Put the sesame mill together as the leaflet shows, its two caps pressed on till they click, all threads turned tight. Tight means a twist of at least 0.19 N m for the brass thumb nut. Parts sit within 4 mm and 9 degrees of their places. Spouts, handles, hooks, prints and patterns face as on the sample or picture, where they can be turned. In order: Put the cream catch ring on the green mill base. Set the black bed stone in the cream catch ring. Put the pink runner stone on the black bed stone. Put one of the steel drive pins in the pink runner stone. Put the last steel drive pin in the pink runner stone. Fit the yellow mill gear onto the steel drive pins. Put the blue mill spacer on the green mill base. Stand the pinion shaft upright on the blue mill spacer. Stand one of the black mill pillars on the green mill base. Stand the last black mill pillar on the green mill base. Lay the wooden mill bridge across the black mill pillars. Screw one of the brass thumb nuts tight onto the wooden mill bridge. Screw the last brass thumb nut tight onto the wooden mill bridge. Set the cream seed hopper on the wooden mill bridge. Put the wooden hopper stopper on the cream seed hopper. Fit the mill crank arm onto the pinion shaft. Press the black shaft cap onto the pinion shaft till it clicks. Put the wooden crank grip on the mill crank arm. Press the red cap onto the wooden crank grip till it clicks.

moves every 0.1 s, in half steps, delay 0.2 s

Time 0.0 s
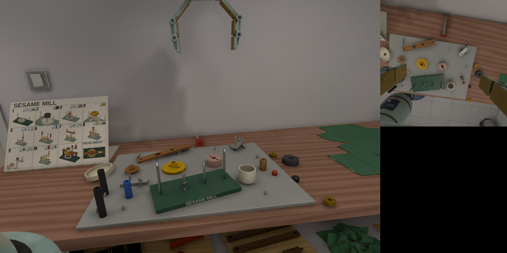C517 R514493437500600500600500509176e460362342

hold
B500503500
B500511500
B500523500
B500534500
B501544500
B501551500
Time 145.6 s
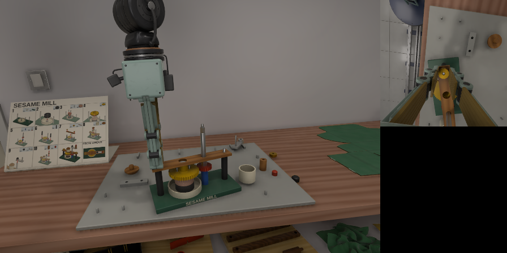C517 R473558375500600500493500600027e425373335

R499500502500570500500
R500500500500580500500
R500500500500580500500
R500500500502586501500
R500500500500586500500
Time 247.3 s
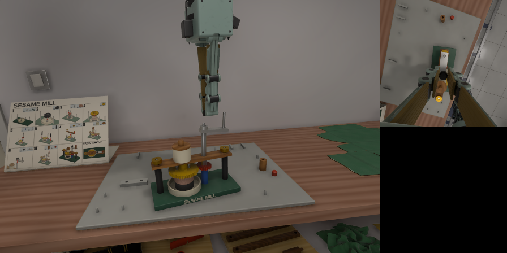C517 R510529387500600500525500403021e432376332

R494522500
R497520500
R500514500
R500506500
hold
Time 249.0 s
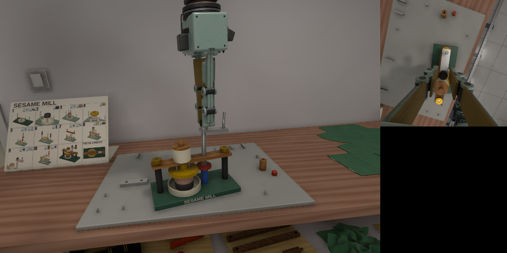C517 R507536387500600500526500403030e432377333

R494486498
hold
R498496499
hold
R500500500499500502470
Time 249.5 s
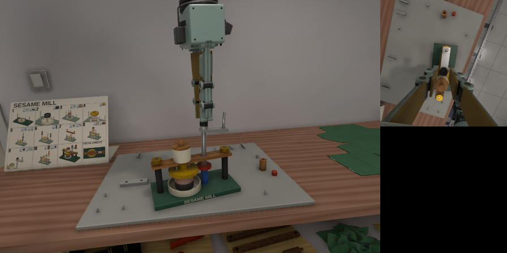C517 R506532387501600500526500403030e430375332

hold
hold
hold
hold
hold
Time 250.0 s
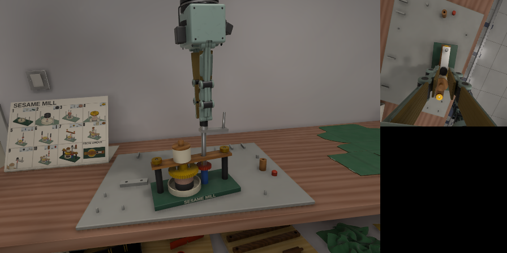C517 R506532387500600500526500403016e430375332

R500506500
R500516500
R500524500
R500530500
R500542500
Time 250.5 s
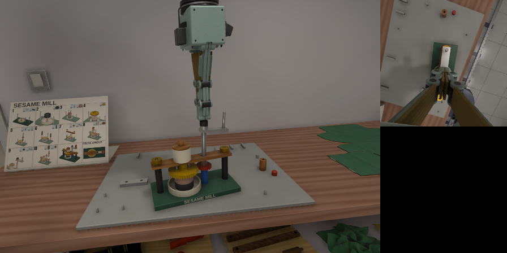C517 R506533387500600500526500403000e431376333

R500550500
R500552500
hold
hold
R500540500
R500524500
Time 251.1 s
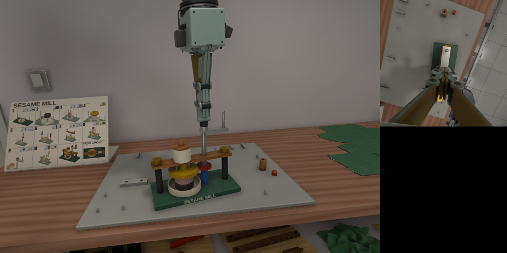C517 R506534387500600500526500403000e431376333

R500494500500502500500
R503460500
R515436505500506500500
R532434512500512500540
R557464525500514500540
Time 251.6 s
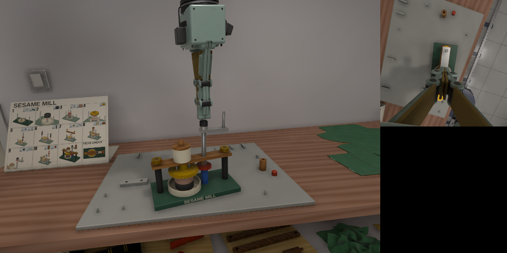C517 R506530387500600500525500403000e429375331

R578492532500516500540
R589522537500518500540
R591542538500518500500
R588556536501518498500
R584566534501518498500
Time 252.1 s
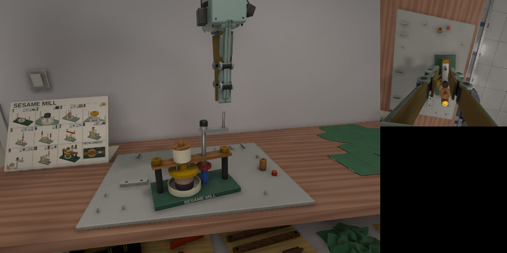C517 R522523393499600500511500401033e438381335

R576574531501518496500
R572580530502518494500
R562586526502520494500
R556592524502520494500
R544592519503516497500
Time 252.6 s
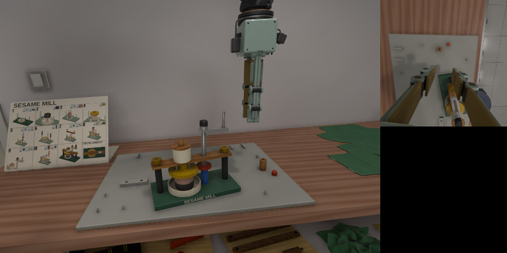C517 R544540402498600499494499400045e458401345

R532586512503516497500
R520574507502514494500
R512560505502510494500
R506540502503506497500
R503526500501504498500
